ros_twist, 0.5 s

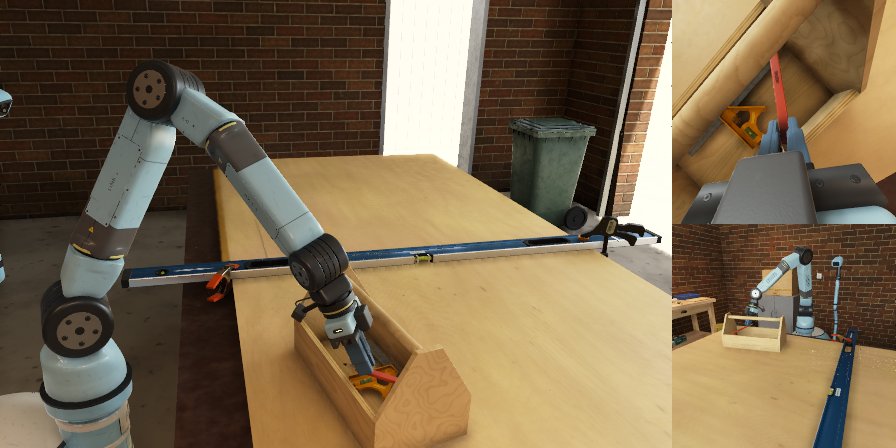R 713 -266 169, 38 -14 -91, -42 -91 -3, 13. Camera 448 -1123 787, 22 91 -35, 97 -22 2

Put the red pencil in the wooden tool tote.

twist: {linear: {x: 0.047, y: 0.002, z: -0.113}, angular: {x: -0.03, y: 0.03, z: 0.02}}
gripper: {position: 0.008}
